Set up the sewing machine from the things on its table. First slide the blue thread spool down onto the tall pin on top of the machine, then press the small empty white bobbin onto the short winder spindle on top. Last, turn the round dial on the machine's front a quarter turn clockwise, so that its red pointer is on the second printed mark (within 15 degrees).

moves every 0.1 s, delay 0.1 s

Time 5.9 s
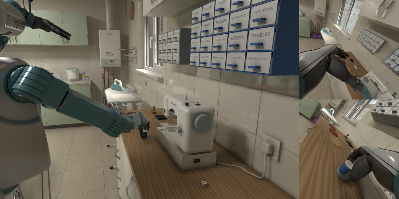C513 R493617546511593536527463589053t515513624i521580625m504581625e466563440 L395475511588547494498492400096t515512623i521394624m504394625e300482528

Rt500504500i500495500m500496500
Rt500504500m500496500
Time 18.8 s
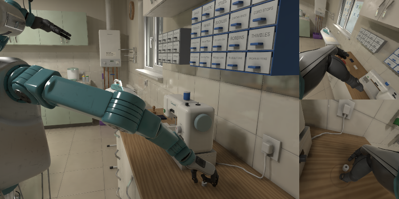C513 R554621427514594531593498462031t515516625i515581626m506543574e483536377 L395475511588547494498492400096t515512623i521394624m504394625e300481528

Rt500505499i500494499m500500498
Rt500510498i501490498m500500497
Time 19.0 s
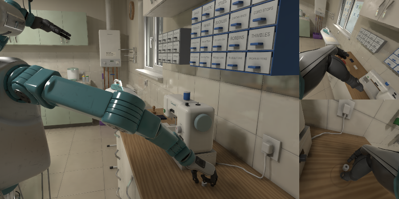C513 R554621427515594531593498462026t516518625i516576626m506543574e483536377 L395474511588547494498492400096t515512623i521394624m504394625e300481528

Rm500500497
Rt500509499i501493499m500500497
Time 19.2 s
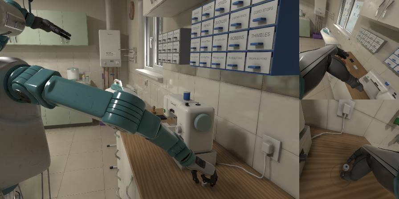C513 R554621427514594531593498462021t516521624i516571625m506543572e483536377 L395475511588547494498492400096t515512623i521394624m504394625e300481528

Ri500496500m500500497
Rt500505500i500496500m500500497
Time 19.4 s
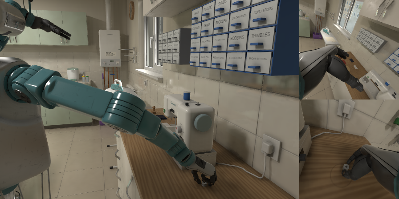C513 R554621427515594531593498462012t516528623i517566624m506543570e483536377 L395475511588547494498492400096t515512623i521394624m504394625e300481528

Rt499498502i498502502m500500505
Rt499500501i499501501
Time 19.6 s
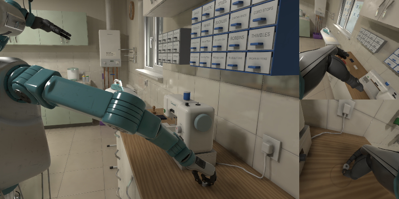C513 R554621427515594531593498462008t516530623i516564624m506543568e483536377 L395475511588547494498492400096t515512623i521394624m504394625e300481528

Rt499495501i499498501
Ri500495500
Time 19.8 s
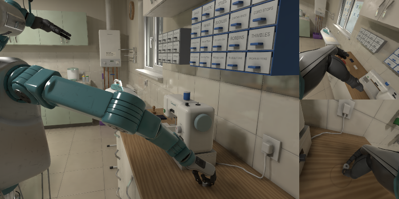C513 R554621427515594531593498462009t516530624i515566625m506543573e483536377 L395475511588547494498492400096t515512623i521394624m504394625e300481528

hold
R500501500t500505499i501497499
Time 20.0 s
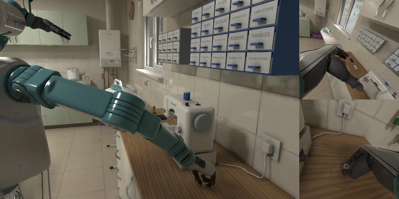C513 R554621427515594531593498462010t516528624i515563626m506543574e483536377 L395475511588547494498492400096t515512623i521394624m504394625e300481528

Rt500510498i501495498m500500497
Rt500508499i500497499
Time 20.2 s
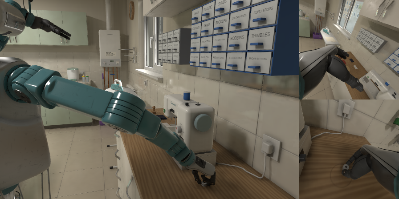C513 R554621427515594531593498462009t515528624i516561625m506543574e483536377 L395475511588547494498492400096t515512623i521394624m504394625e300481528

R501496500t500504499i500498499m500500497
R501489500500498500500i500497499m500500497
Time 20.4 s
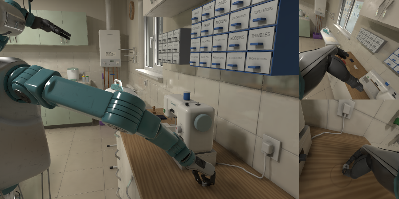C513 R554621427515594531593498462006t516531624i516561625m506543572e483536377 L395475511588547494498492400096t515512623i521394624m504394625e300481528

R501478500500496500500t500502500m500500497
R501467500500495500500m500500497
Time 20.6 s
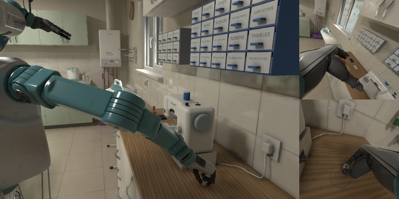C513 R554619427514594531593498463007t515531624i516562625m506543570e483535376 L396475511588547494498492400096t515512623i521394624m504394625e300481528

R502458501500494500500
R504452502500493500500t500504499
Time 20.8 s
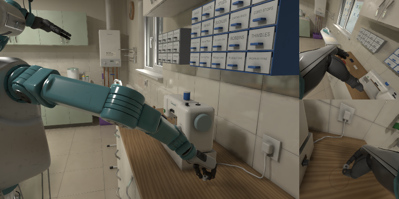C513 R554612427513594531594498467007t515530624i515561625m506544569e483531373 L395475511588547494498492400096t515512623i521394624m504394625e300481528

R506449503500492500500
R506448503500492500500
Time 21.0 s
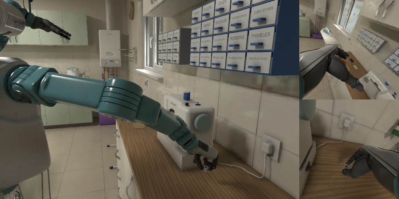C513 R555602428512594532596498471007t515530624i515561625m506544568e482525370 L395475511588547494498492400096t515512623i521394624m504394625e300481528

R506448503501492501500
R507448503501492501500
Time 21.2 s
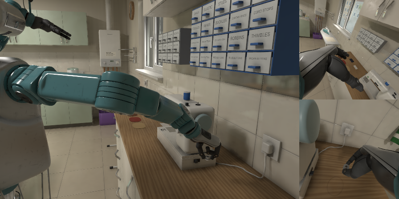C513 R556591429510594532597498477007t515531624i515561625m506544568e481521368 L395475511588547494498492400096t515512623i521394624m504394625e300481528

R507448503500492500500
R506448503500492500500
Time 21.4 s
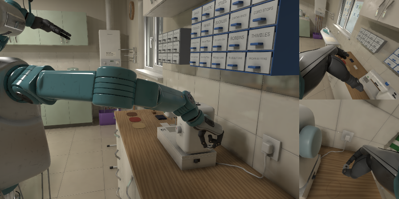C513 R557580429507594534599498483007t515531624i515562625m506544568e480518366 L395475511588547494498492400096t515512623i521394624m504394625e300481528

R505448505500491500500
R505449509500491500500
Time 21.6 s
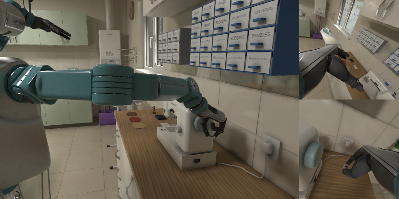C513 R559569430506594534599498489007t515531624i515562625m506544568e479516365 L395475511588547494498492400096t515512623i521394624m504394625e300481528

R504451515500490500500
R503454522500490500500
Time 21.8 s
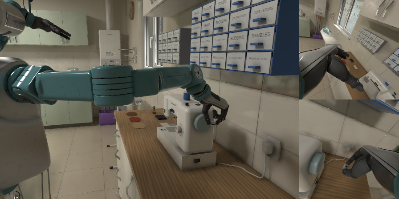C513 R559557432503594534600498495007t515531624i515562625m506544568e480517366 L395474511588547494498492400096t515512623i521394624m504394625e300481528

R501464532500490500500
R497477542500490500500e516517540
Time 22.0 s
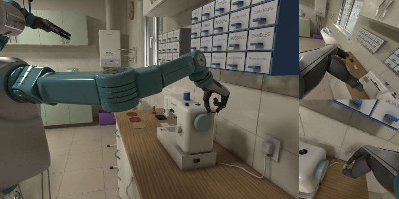C513 R560547436500594535600498503007t515531624i515562625m506544568e482520371 L395475511588547494498492400096t515512623i521394624m504394625e300481528

R495489549499491500500t501506499i501495499m500501499e513511542
R494497551499492499500t501504499i501497499
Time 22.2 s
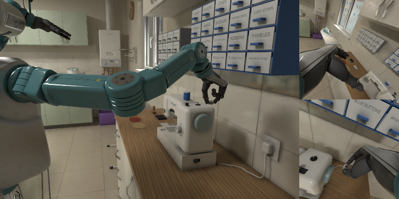C513 R559542445497594535599499511007t515531624i515562625m506544568e486524379 L395475511588547494498492400096t515512623i521394624m504394625e300482528

R493504546500492499500m500500499
R494509538501494500500
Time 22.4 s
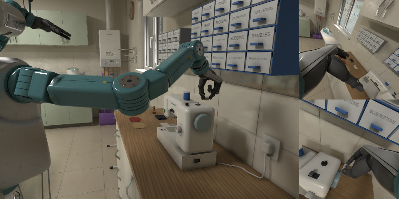C513 R558541456495594534599499517007t515531624i516562625m506544567e488526388 L396475511588547494498492400096t515512623i521394624m504394625e301482528

R496510528500496500500
R498508518500497499500
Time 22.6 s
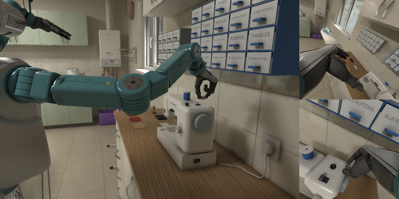C513 R557543464494594534598499522007t516531624i516562625m507544566e489527394 L395474511588547494498492400096t515512623i521394624m504394625e301482528

R499505510
hold
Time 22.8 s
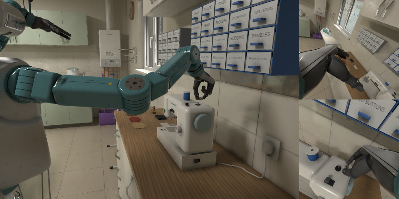C513 R556544468493594533597498524007t516531624i516562625m507544566e489528397 L395475511588547494498492400096t515512623i521394624m504394625e301482528

R500501501
hold
